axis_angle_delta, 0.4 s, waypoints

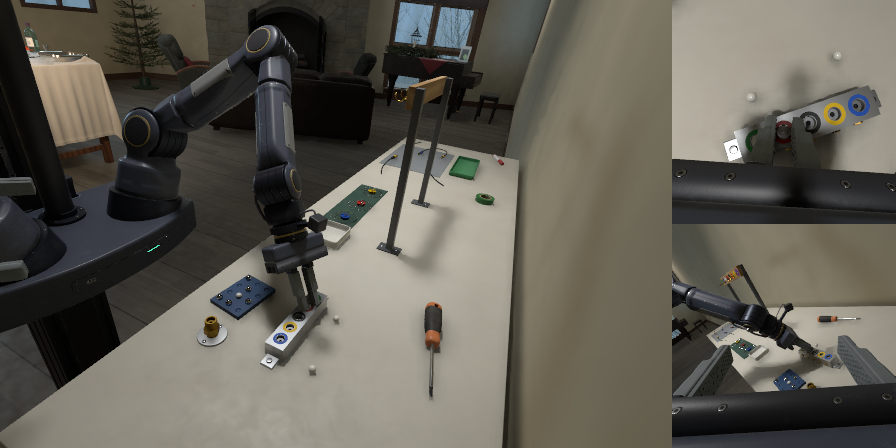R 362 -217 279, 57 82 -7, 75 -56 -36, 110. L 567 80 44, 47 -21 -86, -40 -91 0, 15. Camera 797 -365 493, -34 80 -49, 89 44 9

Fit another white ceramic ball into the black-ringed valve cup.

right position: 0.0 0.0 0.0; rotation: -0.34 -0.94 0.10 0.1
left position: 0.1 0.0 0.2; rotation: -0.35 -0.85 0.40 0.1; gripper: 2.6
